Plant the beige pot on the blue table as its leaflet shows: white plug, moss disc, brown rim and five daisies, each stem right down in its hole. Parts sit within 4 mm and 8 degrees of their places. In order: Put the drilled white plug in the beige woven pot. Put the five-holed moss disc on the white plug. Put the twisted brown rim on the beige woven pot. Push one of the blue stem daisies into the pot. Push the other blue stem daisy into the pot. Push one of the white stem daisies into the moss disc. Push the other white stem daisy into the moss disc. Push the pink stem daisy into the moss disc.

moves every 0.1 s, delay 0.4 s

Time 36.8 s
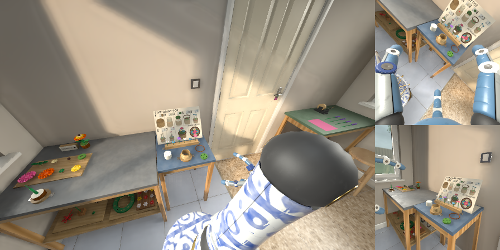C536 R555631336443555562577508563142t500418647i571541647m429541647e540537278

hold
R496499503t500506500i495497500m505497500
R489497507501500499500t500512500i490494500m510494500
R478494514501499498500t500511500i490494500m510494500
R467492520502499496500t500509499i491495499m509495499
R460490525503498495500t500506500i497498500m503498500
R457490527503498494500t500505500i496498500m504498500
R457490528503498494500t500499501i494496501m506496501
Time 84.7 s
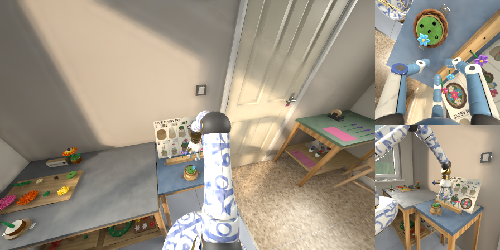C536 R514671397501600500463500593036t500474647i522513647m478513647e522559331

R501510510
R500506503
R500502501
hold
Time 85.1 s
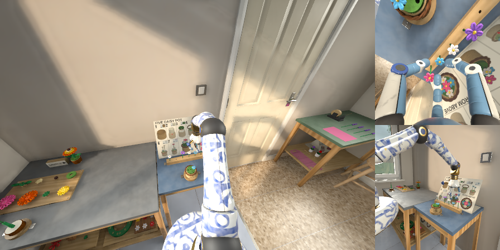C536 R517673414500600499461501592036t500474647i522513647m478513647e523572341

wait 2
R500505500
R500511500
R499516500
R499518500t500503500i497498500m503498500
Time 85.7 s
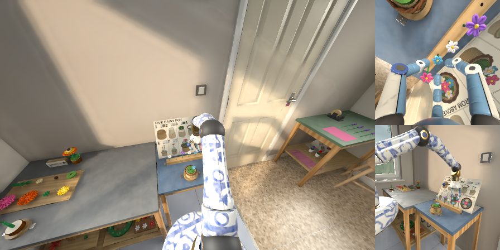C536 R517675415500600500461500592036t500474647i522513647m478513647e523575344

R499515500t500505500i495497500m505497500
R498510500t500505500
R498505499t500505500i495497500m505497500
Rt500505500i495497500m505497500
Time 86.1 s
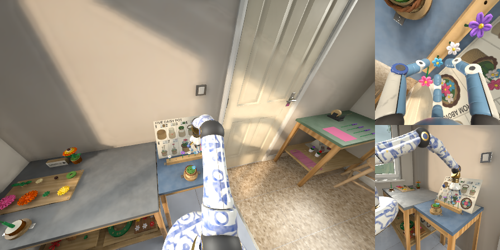C536 R517679415500600500461500592036t500474647i522513647m478513647e523577345

R500500500t500503499i496497498m504498498
Rt500506497i491494495m509495495
R500501500t500510494i486492491m514492491
Rt500511495i486492492
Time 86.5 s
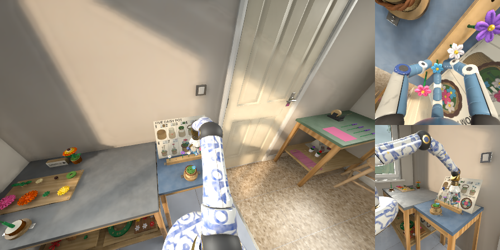C536 R516684415500600500461500592026t500479647i518511647m482510647e523580346

Rm513493493
hold
R500499500
R500495500
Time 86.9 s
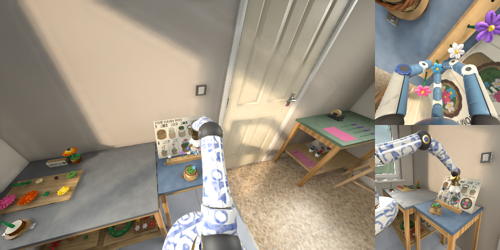C536 R516684415500600500461500592023t500480646i517509647m483509646e523580346

R500490500
R500484500
R500481500
R500478500
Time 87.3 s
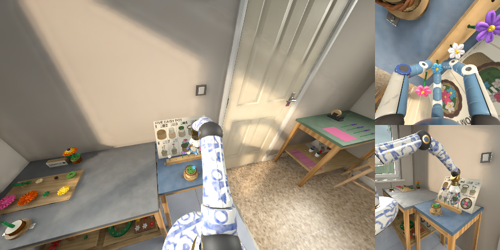C536 R516684415500600500461500592023t500480646i516509646m483509646e523580346

R500478500
R500483500
R500490500
R500495500
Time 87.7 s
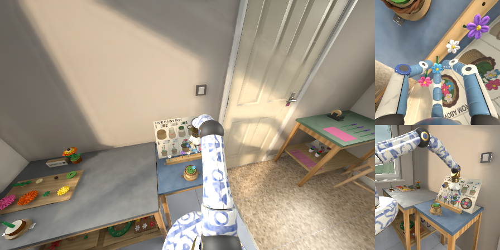C536 R516677415500600500461500592023t500480646i516509646m483509646e523576344

hold
hold
hold
hold
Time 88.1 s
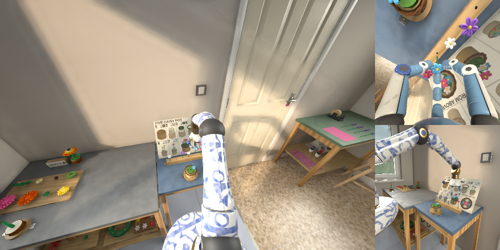C536 R516671415500600500461500592023t500480646i516509646m483509646e523573342

R498495495500499500500
R496489489
R492485476500499499500
R488485465500499499500e499470475
R485486458500498500500e499468471
R485488456499498500500
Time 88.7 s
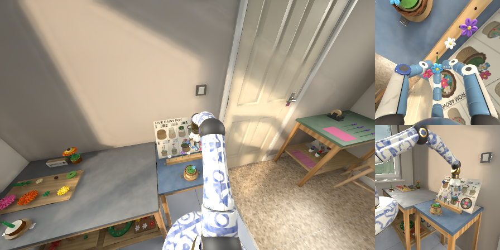C536 R516670414500600500461500592023t500480646i516509646m483509646e523572341

R484492456
R484495455499498500500
R486499459
R489504467499499500500
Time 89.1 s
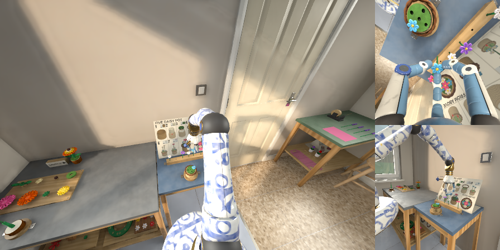C536 R511664401501600501459499591023t500480646i516509646m483509646e522560332

R493508479
R496509490
hold
R500502500499499500500
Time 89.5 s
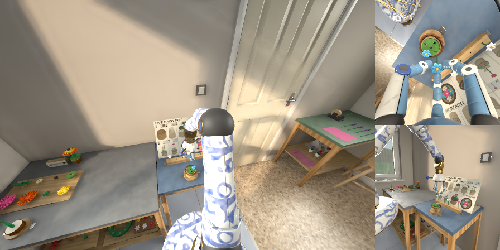C536 R504661383501600501456499590023t500480646i516509646m483509646e520550320

hold
hold
hold
R500501500
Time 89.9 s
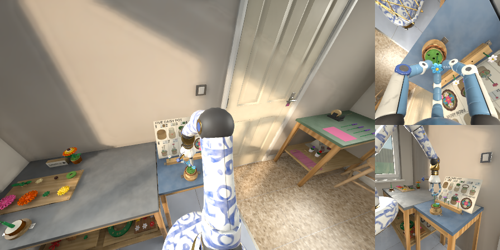C536 R502665377501600501456500590023t500480646i516509646m483509646e518549318

R500503500
R500505500
R500506500
R500505500
R500505500
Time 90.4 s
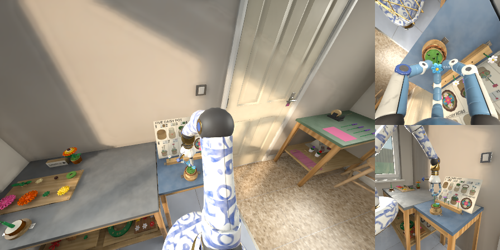C536 R502665377501600500455500589023t500480646i516509646m483509646e519549318

R500504500
R500504500
R500505500
R500505500t500511495i488492494m512493495
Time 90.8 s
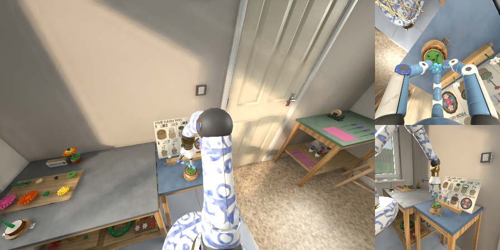C536 R502667377501600500455501589023t500480646i516509646m483509646e518550319

R500504500
R500504500
R500505500
R500505500
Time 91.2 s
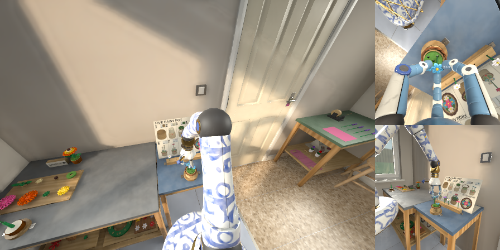C536 R502669377501600500455500589023t500480646i516509646m483509646e518551321

R500504500
R500504500
R500505500
R500505500
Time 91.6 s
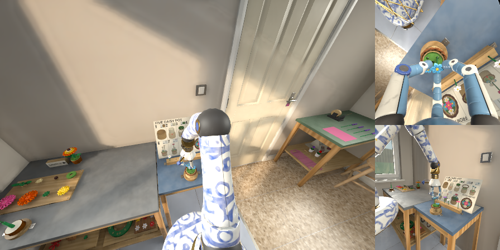C536 R502671377501600500455500589023t500480646i516509646m483509647e518552322

R500504500
R500504500
R500504500
R500504501
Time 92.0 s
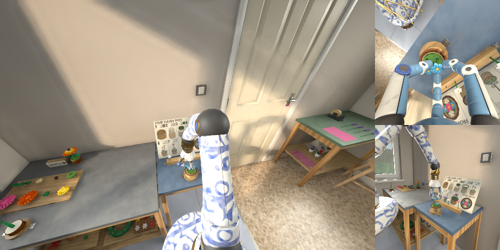C536 R502674377501600500455500589023t500480646i516509646m483509647e518553323

R500505501
R500505500
R500504500m513493493
R500504500
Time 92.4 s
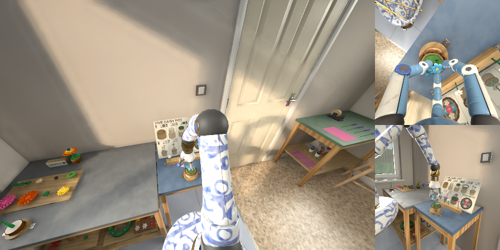C536 R502675377501600500455501589023t500480646i516509646m483509647e517554324

R500505500
R500505500
R500504500
R500504500
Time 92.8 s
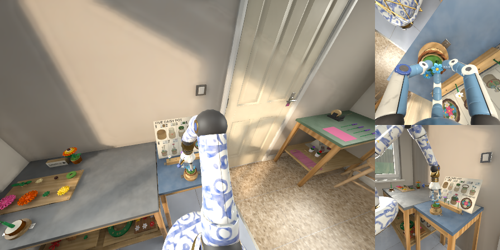C536 R502678377501600500455500589023t500480646i516509646m483509647e517555326

R500504500
hold
hold
hold
